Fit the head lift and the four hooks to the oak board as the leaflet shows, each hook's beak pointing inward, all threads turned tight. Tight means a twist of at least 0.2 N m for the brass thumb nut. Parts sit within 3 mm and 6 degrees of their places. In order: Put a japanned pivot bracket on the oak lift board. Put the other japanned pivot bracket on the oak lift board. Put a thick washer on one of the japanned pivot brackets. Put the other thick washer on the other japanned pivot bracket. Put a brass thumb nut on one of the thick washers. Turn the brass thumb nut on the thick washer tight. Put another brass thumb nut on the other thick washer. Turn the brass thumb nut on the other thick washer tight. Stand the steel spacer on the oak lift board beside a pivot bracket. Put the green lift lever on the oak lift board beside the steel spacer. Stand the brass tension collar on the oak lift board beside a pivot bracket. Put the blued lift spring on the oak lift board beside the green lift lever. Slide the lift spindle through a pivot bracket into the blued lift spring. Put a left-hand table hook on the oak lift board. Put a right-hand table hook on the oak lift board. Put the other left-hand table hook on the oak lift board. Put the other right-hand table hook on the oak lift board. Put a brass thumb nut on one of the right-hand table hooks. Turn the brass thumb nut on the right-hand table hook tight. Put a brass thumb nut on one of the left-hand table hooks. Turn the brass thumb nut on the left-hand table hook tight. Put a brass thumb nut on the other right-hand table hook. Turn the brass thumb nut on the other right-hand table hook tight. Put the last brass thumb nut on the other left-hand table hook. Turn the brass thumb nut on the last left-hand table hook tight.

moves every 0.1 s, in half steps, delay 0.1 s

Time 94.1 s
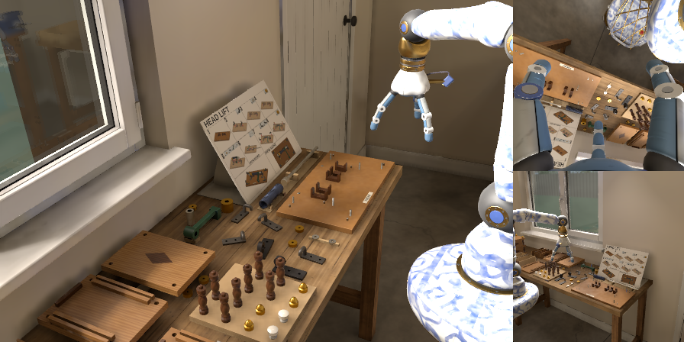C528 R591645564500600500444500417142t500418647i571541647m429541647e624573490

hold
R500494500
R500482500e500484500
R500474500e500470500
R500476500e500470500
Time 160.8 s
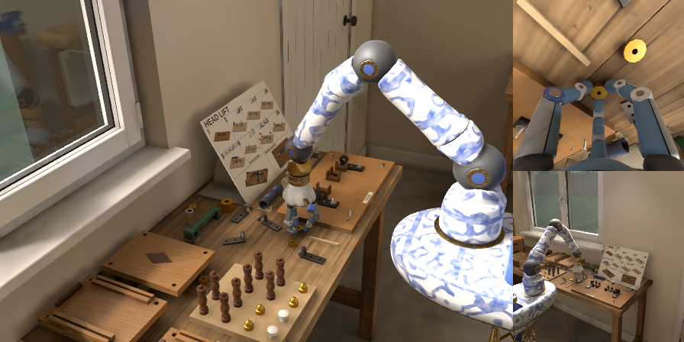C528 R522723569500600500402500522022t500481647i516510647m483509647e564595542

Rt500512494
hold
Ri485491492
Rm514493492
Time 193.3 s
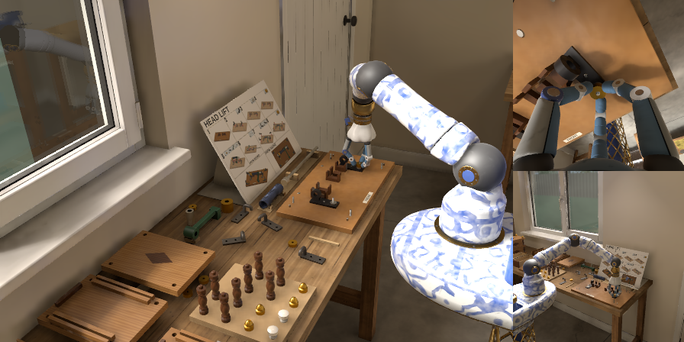C528 R579716650500600500599500484018t500482645i515506645m488512645e572618577

R498498501500514500500
R498498501500514500500m515477485
R498500501500514500500
R498500501500514500500i475493485m515476485
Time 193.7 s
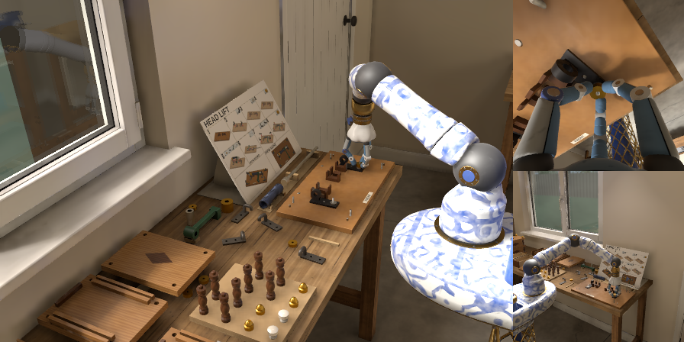C528 R579716650500600500597500474018t500482645i515506645m488512645e571618577

R498498501500514500500
R498498501500514500500t501519490i474494486m514475485
R498500501500514500500
R498500501500514500500
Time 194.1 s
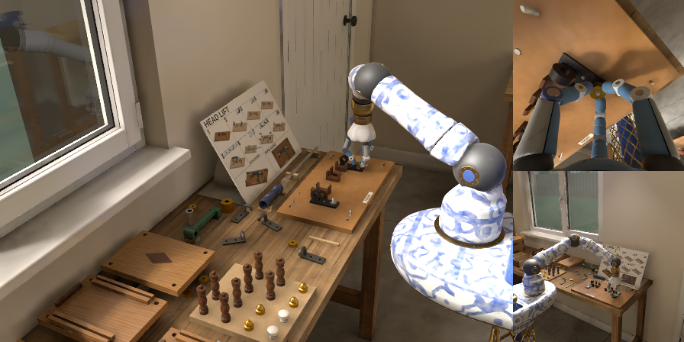C528 R579716650500600500593500464018t500482645i515507645m487511645e571619577

R498498501500514500500t501519490i475494486m514474485
R500500500500498500500
hold
hold
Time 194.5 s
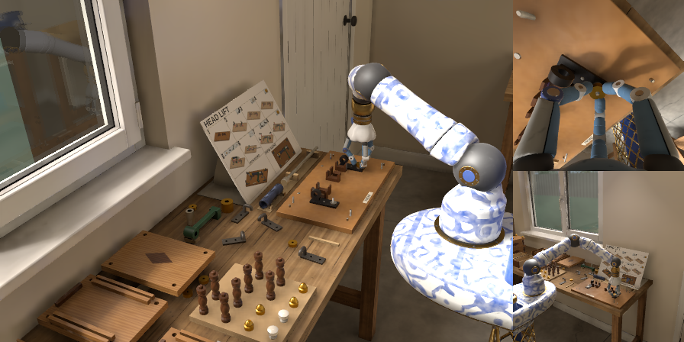C528 R579716650500600500592500462018t500482645i513508645m487510645e571619577

R498500501500500500500
hold
Rt501514493i484494491m514484489
Rt500504498i495498498m503494498
Rt500499500i501500500m499500500
Rt500499500i501501500
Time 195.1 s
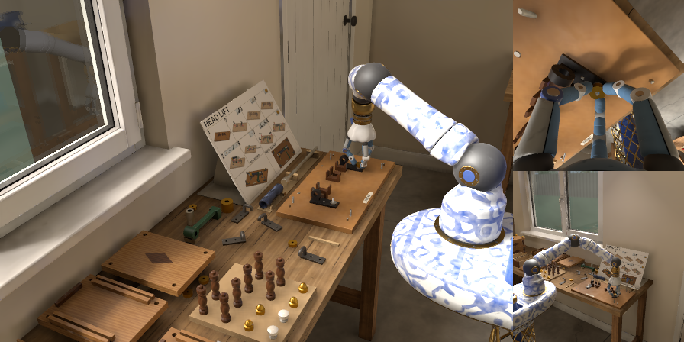C528 R579716650500600500593500462019t500481645i514508645m486511645e571619577

Rt500498500i501501500m498500500
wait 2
Rt500501500
Rm500498500
Rm500498499
hold
R500498500m500498499
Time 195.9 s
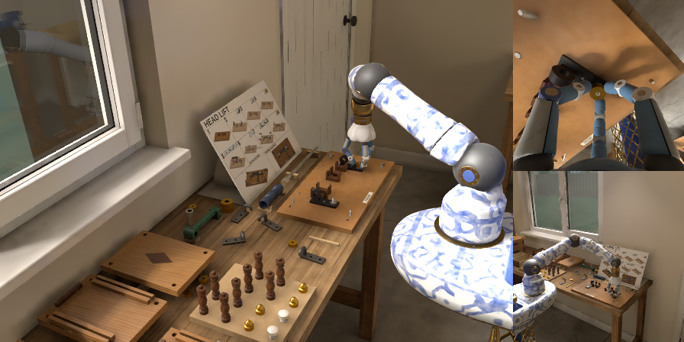C528 R579716650500600500592500462023t500480646i516510645m484512645e571619577

R500490500
R500478497500498500500
R494462490500492500500
R486450477500482500500t500499500i502501500m499500501
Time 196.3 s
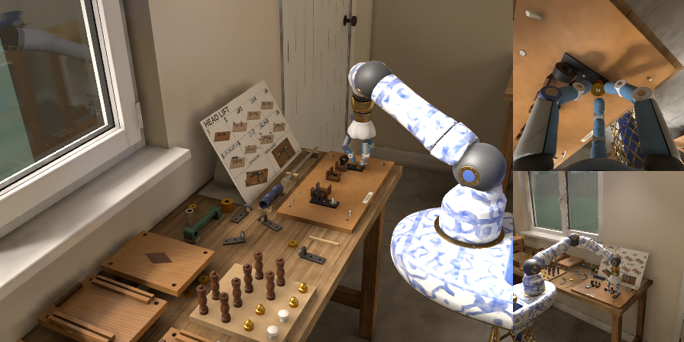C528 R579713650500600500593500463023t500480646i516510645m483511645e571617576

R475450458500464500500t500498501i503502501m498501502
R461458438500446500500t500497501i505502501m496501502
R448474419499428498500t500497501m497501501
R440488407499418498500
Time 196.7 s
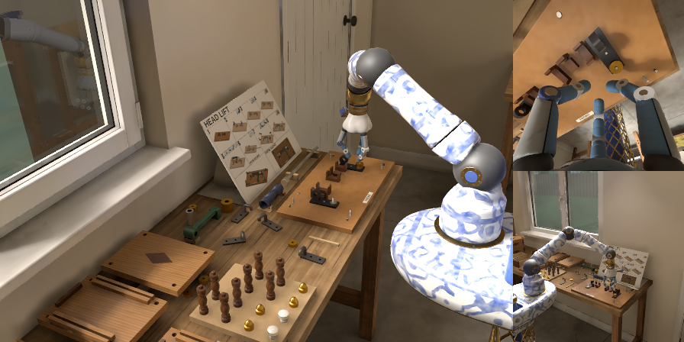C528 R572703639500600501600500495029t500477646i519511646m481512647e570607567

R438496401499414498500
R437498399499410498500m499500500
R437500399499410498500
R435500401498412501500e505466444
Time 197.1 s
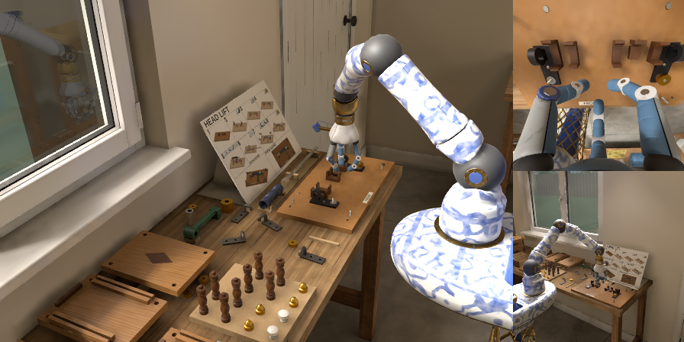C528 R558702617500600501581499559032t500476647i521512646m479512647e569595552

R435500401498412501500
R437500399499412498500
R437500399499412498500
R437500399497412500500
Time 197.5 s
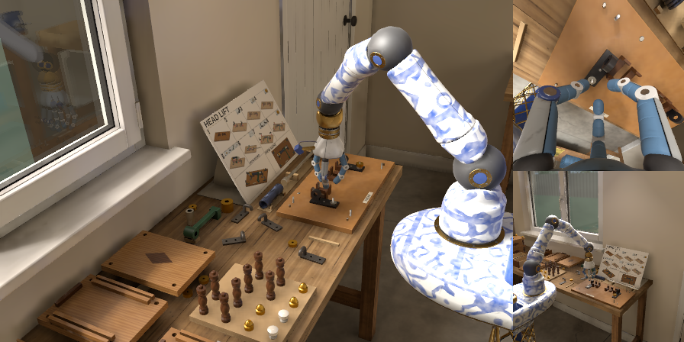C528 R544702595500600501526499597032t500476647i521512646m479512647e571587540

R435498401498412501500
R436498402500412500500
R437500399500412500500
R439504402497416500500
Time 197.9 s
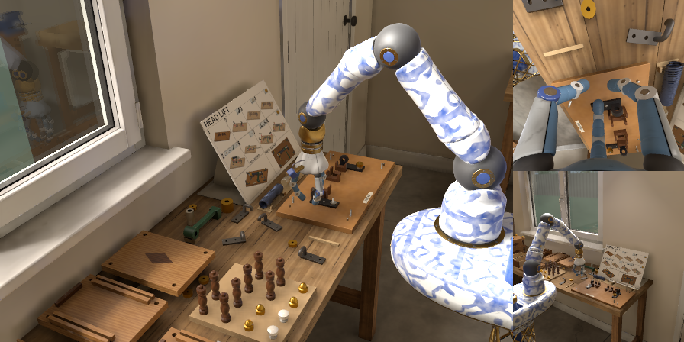C528 R530702573500600501458499591032t500476647i521512646m479512647e573584531

R444516411497422500500
R453532425500434500500
R465546446500452500500
R477548467498470501500
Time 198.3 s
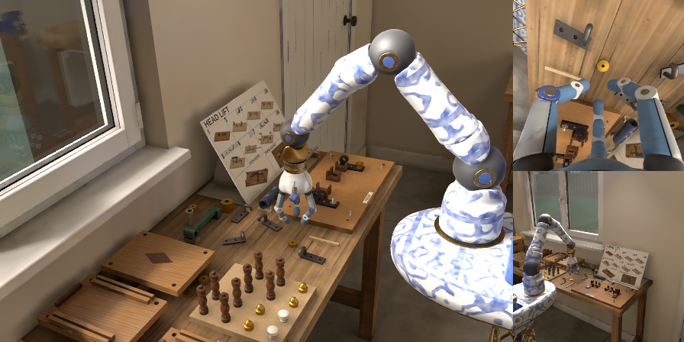C528 R519708554501600501417500555032t500476647i521512646m479512647e569586527

R489538483498486501500
R498524494498496501500
R500510500
hold
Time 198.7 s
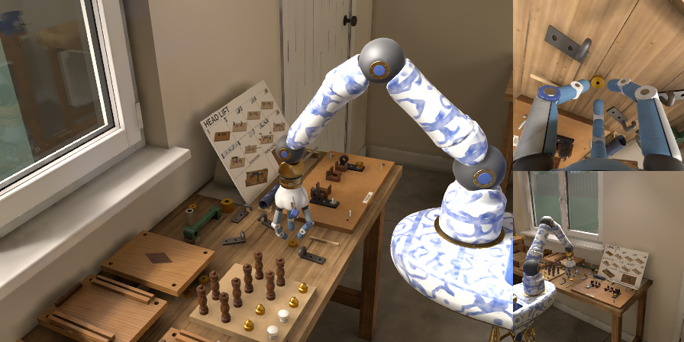C528 R517715551501600500411501546032t500476647i521512646m479512647e564590527

hold
hold
R501506502
R501516502
R500526503
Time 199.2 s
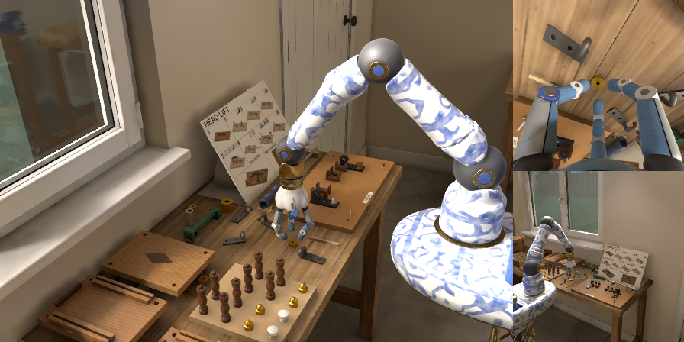C528 R517715551500600500412500547032t500476647i521512646m479512647e564590528

R501534502
R501530502
R500520500
R500510500
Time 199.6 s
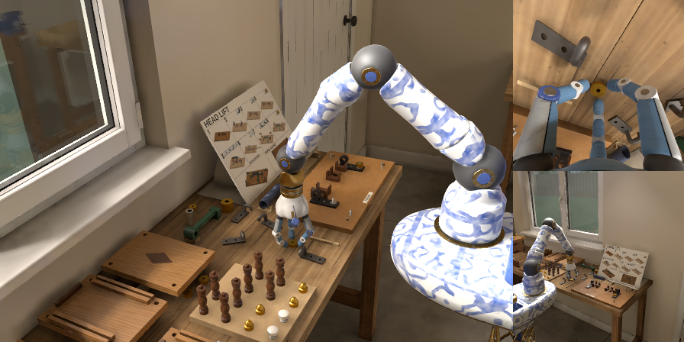C528 R517722551500600500412501547032t500476647i521512646m479512647e561594529

hold
hold
Rt500503500i498499500m503499500
Rt500506500i493496500m505497500
Ri492495500
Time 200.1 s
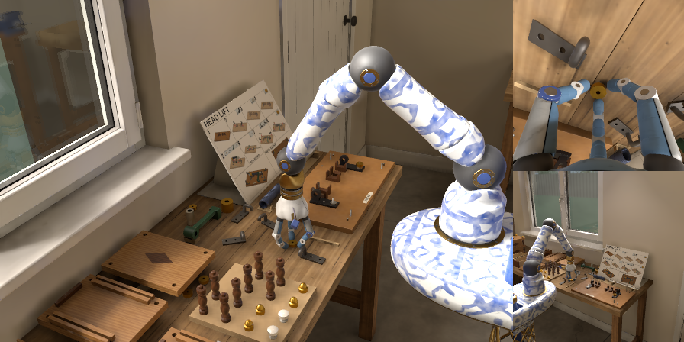C528 R517723551500600500412500547029t500478647i520511646m480512647e560595530

Rt500506500i496498500m505497500
Rt500501500i501500500m505497500
Rt500505498i494496497m506497497
Rt500510495i487492493m511493493
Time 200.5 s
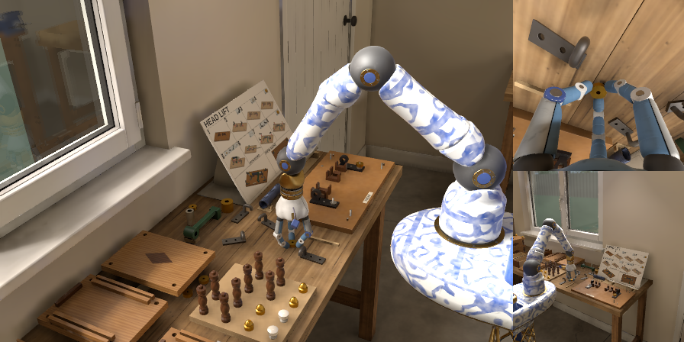C528 R517723551500600500412500547022t500481648i517510647m484510648e560595530

Ri486492493m511493493
hold
Ri488493494
Rm510494495
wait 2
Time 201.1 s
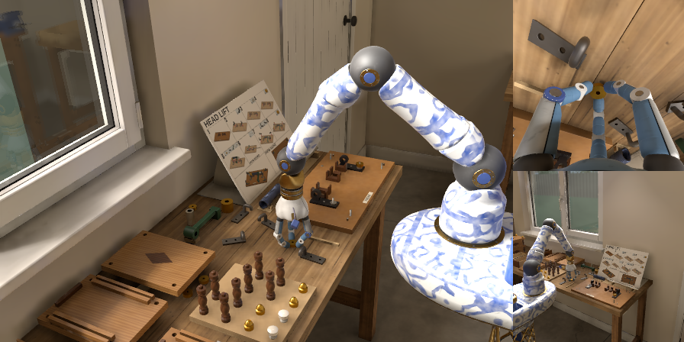C528 R517723551500600500412500547019t500482647i515509646m485509646e560595530

R501492502
R504484505500504500500
R510476512500518500500
R519470523500532500500i489492494
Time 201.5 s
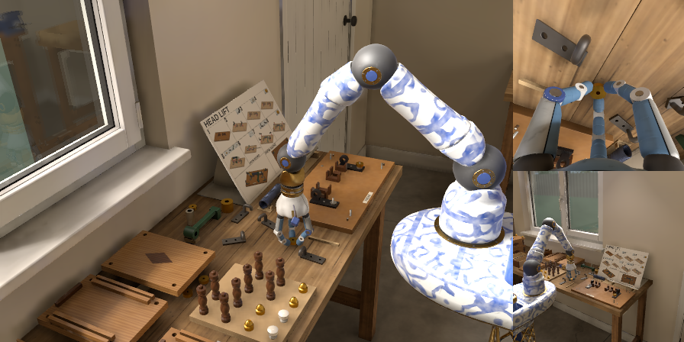C528 R517721552500600500413500550019t500482647i515509646m485509646e561594529

R533470540500552500500
R545476554500572500500
R549480561500582500500t500510495i488491493m510493494
R551482564500586500500t500512494i486490492m512492493
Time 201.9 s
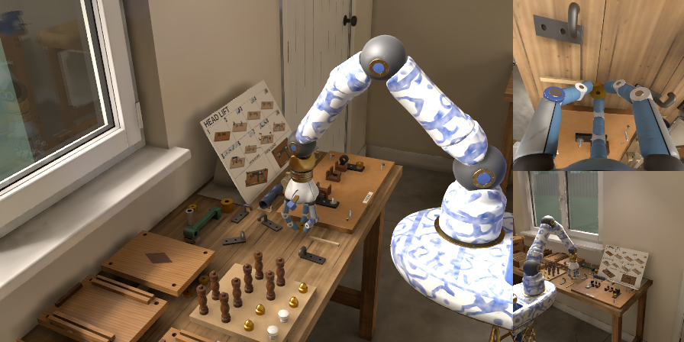C528 R525715562500600500444500583019t500482647i515509646m485509646e566589530

R554482564499588498500t500513494i485490491m514491492e510494502
R554482564499588498500i484489491
R554482564502588499500
R554482564502588499500
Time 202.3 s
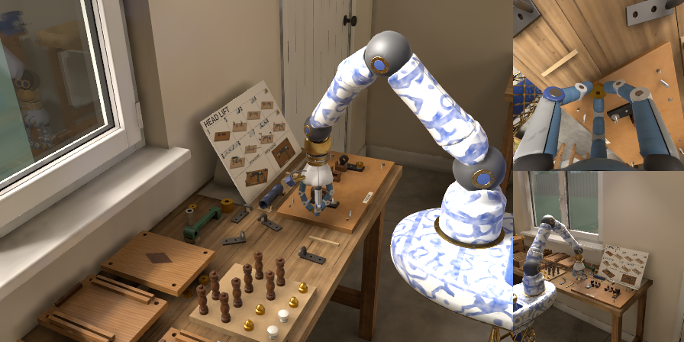C528 R535712574500600499499501600019t500482647i515508646m485509646e568588532

R551484564500586500500
R549488561500582500500
R542496551499568498500
R531504537500550497500
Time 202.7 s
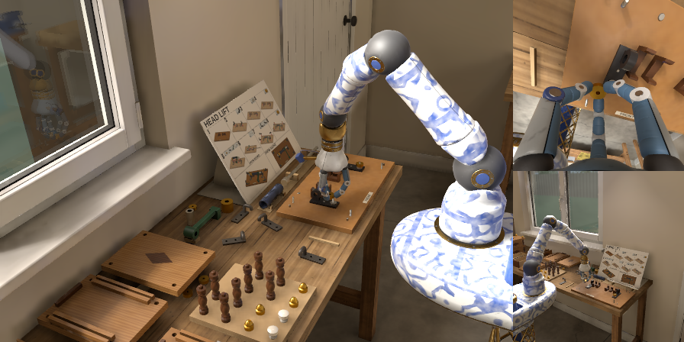C528 R548708590500600500566501575019t500482647i515508646m485509646e569588535

R518508521502530499500
R508510509501514502500
R503506503t500510495i489492494m509493495
hold
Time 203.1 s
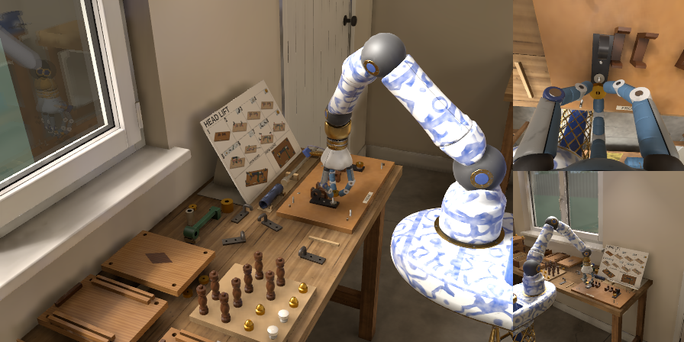C528 R551710594500600500580500560019t500482647i515508646m485509646e567590538

hold
Ri490492494
R500500500
R498502501
R497502503
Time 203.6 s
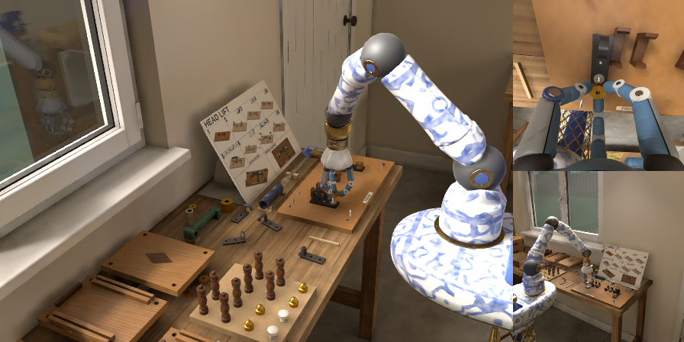C528 R551710594500600500580500560019t500481646i515508646m485509646e567590538

R495504504
R497506505
R498508504
R498508501
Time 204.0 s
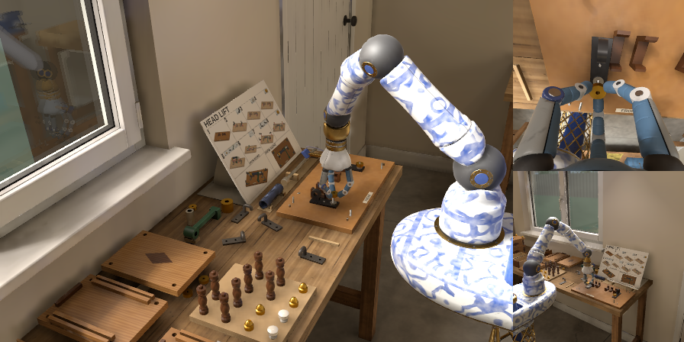C528 R551711595500600500580500560019t500481646i515508646m485509646e566591539

R498510501
R500510500
R500510500
R500510500
